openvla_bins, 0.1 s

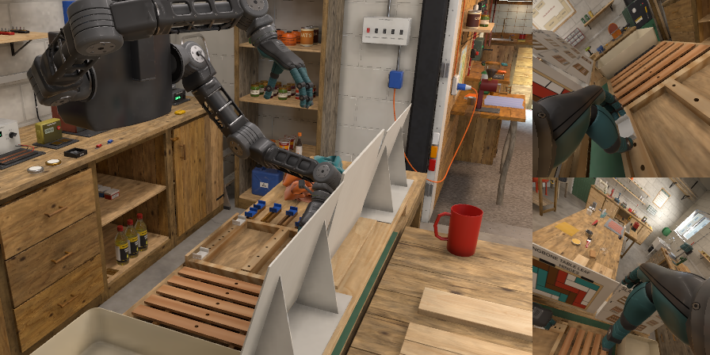R 51 -190 1282, -2 94 35, 81 22 -54, 96, tips 15 -12 123, 21 106 124, 4 106 125, -13 107 122. L 119 206 1581, -6 96 27, 40 -22 89, 42, tips 15 -18 124, 24 -75 125, 7 -75 125, -10 -44 55. Base. Camera 866, 2 -93 -35

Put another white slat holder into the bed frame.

128 128 128 128 128 128 255 128 128 128 128 128 128 128 128 128 128 128 128 125 133 117 128 128 128 73 128 128 128 128 128 128 128 128 128 128 128 128 128 128 128
